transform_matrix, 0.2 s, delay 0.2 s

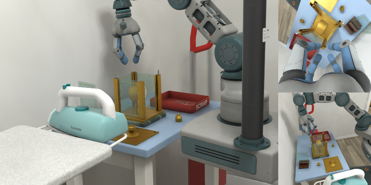R 617 -100 217, -12 -2 -99, 99 -6 -12, 37, tips 0 -29 156, 26 0 156, 0 27 156, -27 0 156. Base. Camera -613 1124 560, 67 -69 -26, -72 -69 -4
matrix: 0.056 0.991 -0.121 0.617 0.998 -0.059 -0.015 -0.100 -0.022 -0.120 -0.993 0.217; gripper: 0.037; thumb: 0.000 -0.029 0.156; index: 0.026 0.000 0.156; middle: 0.000 0.027 0.156; ring: -0.027 0.000 0.156
base: 0.000 0.000 0.000

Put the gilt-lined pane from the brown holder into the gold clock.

matrix: 0.408 0.911 -0.065 0.648 0.912 -0.410 -0.005 0.000 -0.032 -0.057 -0.998 0.215; gripper: 0.044; thumb: 0.000 -0.032 0.158; index: 0.032 0.000 0.157; middle: 0.000 0.032 0.157; ring: -0.031 0.000 0.157
